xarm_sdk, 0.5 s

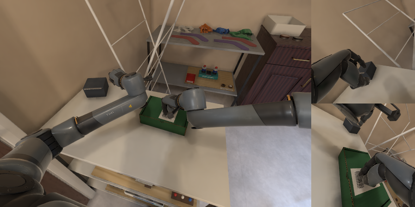R 562 99 884, 7 6 -100, 68 73 9, 0, tips 15 43 122, 24 51 124, 6 51 124, -13 52 121. L 618 365 961, 30 38 -87, -45 -75 -49, 17, tips 17 -23 123, 26 -69 125, 6 -44 75, -13 -41 66. Base. Head 17 45. Camera 128 24 1383, 68 21 -70, 29 -96 0
right.set_servo_cartesian([561.7, 99.2, 883.7, 175.0, 0.5, 136.7])
right.set_gripper_position(0)
right.move_thumb(15.4, 42.6, 122.1)
right.move_index(23.8, 51.0, 124.5)
right.move_middle(5.6, 50.8, 124.3)
right.move_ring(-13.0, 51.9, 121.3)
left.set_servo_cartesian([617.8, 365.3, 961.1, -150.9, -3.1, -32.4])
left.set_gripper_position(150)
left.move_thumb(16.6, -23.1, 123.5)
left.move_index(25.5, -69.3, 125.2)
left.move_middle(5.6, -43.9, 74.8)
left.move_ring(-13.2, -40.6, 66.2)
base.move(0.0, 0.0, 0.0)
head.move(17.1, 44.8)

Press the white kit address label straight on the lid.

right.set_servo_cartesian([547.0, 99.4, 879.3, 175.4, 0.3, 136.7])
right.move_thumb(17.2, 48.8, 119.7)
right.move_index(23.8, 44.7, 122.1)
right.move_middle(5.6, 48.5, 123.6)
right.move_ring(-13.0, 52.2, 121.3)
left.set_servo_cartesian([618.1, 365.4, 961.0, -150.9, -3.1, -32.4])
left.set_gripper_position(152)
left.move_index(25.8, -69.3, 125.2)
left.move_middle(5.6, -44.0, 74.3)
left.move_ring(-13.2, -40.6, 66.3)
base.move(-0.1, 0.0, 0.0)
